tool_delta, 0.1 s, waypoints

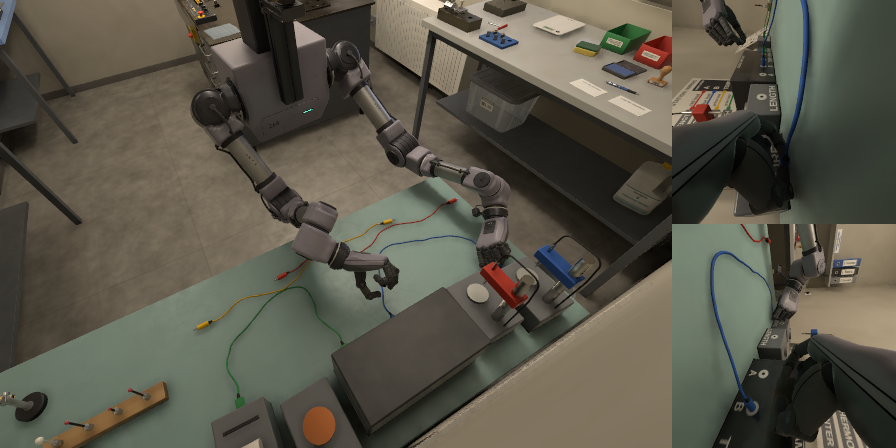R 87 717 350, 43 61 -66, 89 -16 43, 11, tips 15 28 109, 22 64 109, 5 43 74, -11 40 66, -27 38 59. L 422 811 468, 43 62 -66, 75 16 64, 0, tips 14 -36 107, 22 -58 108, 5 -43 71, -11 -40 64, -27 -37 57. Base. Camera 815, -4 78 62, 100 5 0

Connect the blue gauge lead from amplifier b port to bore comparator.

R501500500500500500501t500500500i500500500m500500500r500500500l499501498 L500502494501500501501t504481489i498520487m500500497r500500497l500500498 B500500500
